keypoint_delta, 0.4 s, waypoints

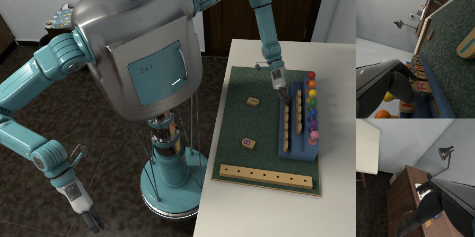R -364 849 356, 0 100 0, 53 0 -85, 96, tips 15 -12 123, 21 106 124, 4 106 125. L 345 1018 888, 43 84 -33, 22 26 94, 19, tips 15 -23 124, 15 -70 125, 6 -44 63. Camera 1086, -9 77 63, 99 12 0

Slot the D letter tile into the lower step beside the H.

R500500500 L498506493500497495506507522t501487497i502512497m500500500
